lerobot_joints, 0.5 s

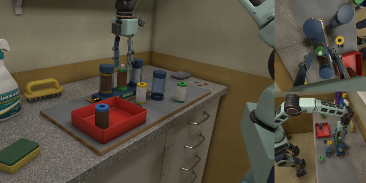R joints 43 46 23 69 -18 70 -86, 552 -309 1033, -1 0 -100, -91 41 1, 62. Torso joints 403. Base. Camera 244 553 1268, 25 -90 -36, -95 -29 7
{"j1.pos": 43.2, "j2.pos": 45.6, "j3.pos": 22.9, "j4.pos": 68.6, "j5.pos": -17.6, "j6.pos": 69.8, "j7.pos": -85.7, "grip.pos": 45, "t1.pos": 403.0, "forward.pos": 0.0, "left.pos": 0.0, "turn_left.pos": 0.0}

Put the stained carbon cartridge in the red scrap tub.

{"j1.pos": 43.2, "j2.pos": 46.6, "j3.pos": 22.4, "j4.pos": 71.0, "j5.pos": -18.1, "j6.pos": 66.2, "j7.pos": -85.2, "grip.pos": 45, "t1.pos": 403.0, "forward.pos": 0.0, "left.pos": 0.0, "turn_left.pos": 0.0}
